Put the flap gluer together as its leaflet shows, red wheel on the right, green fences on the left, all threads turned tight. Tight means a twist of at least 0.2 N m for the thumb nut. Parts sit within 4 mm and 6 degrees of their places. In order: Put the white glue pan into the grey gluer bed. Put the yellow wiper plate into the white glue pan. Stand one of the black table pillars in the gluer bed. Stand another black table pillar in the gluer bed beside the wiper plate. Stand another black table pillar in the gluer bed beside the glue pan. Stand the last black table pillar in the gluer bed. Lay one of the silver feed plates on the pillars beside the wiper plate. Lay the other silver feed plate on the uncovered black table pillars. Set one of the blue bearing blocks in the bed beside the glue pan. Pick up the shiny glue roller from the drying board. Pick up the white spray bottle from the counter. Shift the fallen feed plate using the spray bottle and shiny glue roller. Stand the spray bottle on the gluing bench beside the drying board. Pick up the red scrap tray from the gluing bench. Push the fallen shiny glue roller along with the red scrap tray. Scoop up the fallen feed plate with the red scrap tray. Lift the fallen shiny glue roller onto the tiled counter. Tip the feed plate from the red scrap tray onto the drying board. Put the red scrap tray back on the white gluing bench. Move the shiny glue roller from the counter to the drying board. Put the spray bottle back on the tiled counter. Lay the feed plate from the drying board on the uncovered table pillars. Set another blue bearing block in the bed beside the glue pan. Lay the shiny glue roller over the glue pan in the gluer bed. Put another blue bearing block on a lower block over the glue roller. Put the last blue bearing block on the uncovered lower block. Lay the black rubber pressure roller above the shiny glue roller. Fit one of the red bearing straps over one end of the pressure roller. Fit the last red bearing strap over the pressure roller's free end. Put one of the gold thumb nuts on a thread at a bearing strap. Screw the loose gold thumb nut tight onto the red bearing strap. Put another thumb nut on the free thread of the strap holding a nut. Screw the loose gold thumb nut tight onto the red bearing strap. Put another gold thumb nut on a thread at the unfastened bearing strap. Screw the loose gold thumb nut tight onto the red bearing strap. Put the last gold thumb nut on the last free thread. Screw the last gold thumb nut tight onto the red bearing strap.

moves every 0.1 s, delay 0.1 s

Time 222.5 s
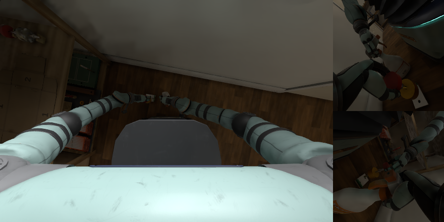C591 R500703268493594534401489509021t502522603i518557605m503556605e572609235 L465710267510599508401511488044t513489604i518432605m504432606e416605236 E500562

Re498501502
Re499501502
Re499501502
Re499501502
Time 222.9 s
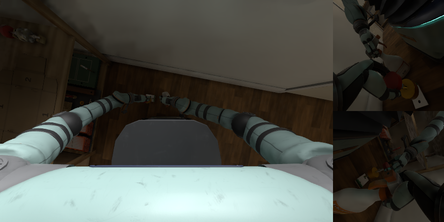C591 R500703268493594534401489509021t502522603i518557605m503556605e572609235 L465710267510599508401511488044t514489604i518432605m504433605e416605236 E500562

Re499501502
R500498500
R501499501
R502499501
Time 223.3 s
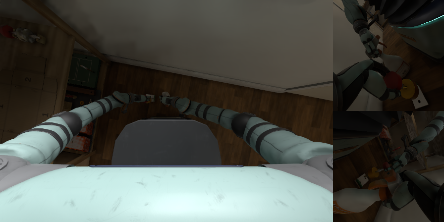C591 R500703269493594534401489509021t502522603i518557605m503556605e571609235 L465710267510599508401511488044t514489604i518432605m504433605e416605236 E500562

R503499502
R503499503
R503499503
R503499504
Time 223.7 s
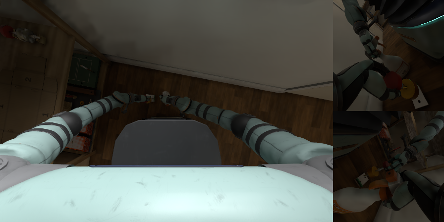C591 R500703270493594534401489509021t502522603i518557605m503556605e571609234 L465710267510599508401511488044t514489604i518432605m504433605e416605236 E500562

R503499504
R503499504
R503499504
R502499502
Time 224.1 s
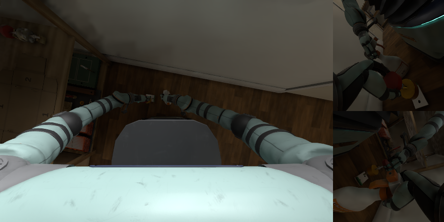C591 R502703272493594534401489509021t502522603i518557605m503556605e571609234 L465710267510599508401511488044t514489604i518432605m504433605e416605236 E500562

R501499501
hold
hold
Lt502462487
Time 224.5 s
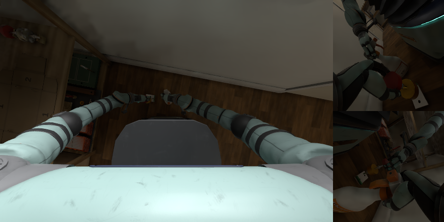C591 R502703272493594534401489509021t502522603i518557605m503556605e571610234 L465710267510599508401511488044t514489604i518432605m504433605e416605236 E500562

hold
hold
R502501502t504516496i500489497m500496499
R503500503t501500500i500500501m500499500
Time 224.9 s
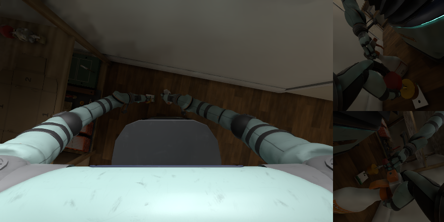C591 R502703272493594534401489509021t502522602i518557605m503556605e571610234 L465710267510599508401511488044t513489604i518432605m504432605e416605236 E500562

R503499501t500499500i500501500m500501500
Rt500498500i499501500m500501500
Rt500498500i500502499m500502500
Rt501498500i500502500m500503500
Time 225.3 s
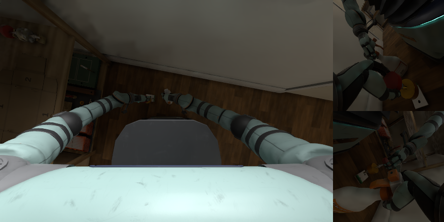C591 R503704273493594534401489509025t501520603i518559606m503557605e571610233 L465710267510599508401511488044t513489604i518432605m504432605e416605236 E500562

Rt505494501i500505500m500505500
R500498500t510494502i500503500
Rt512495502
Rt511496501i500501500m500503500
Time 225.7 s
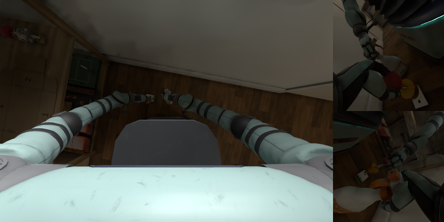C591 R503704273493594534401489509034t506516603i518563606m503561605e571610234 L465710267510599508401511488044t513489604i518432605m504432605e416605236 E500562

Rt509492500i500507500m500508500
Rt506492500
Rt503493500
Rt500496500
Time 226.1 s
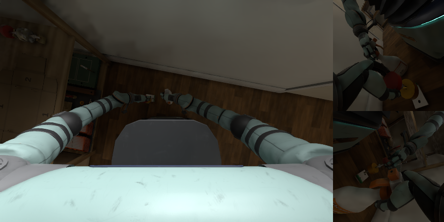C591 R503704273493594534401489509047t518508604i518568606m503568605e571610234 L465710267510599508401511488044t513489604i518432605m504432605e416605236 E500562

Rt498499500
Rt497500500
Rt496501500
Rt497502500
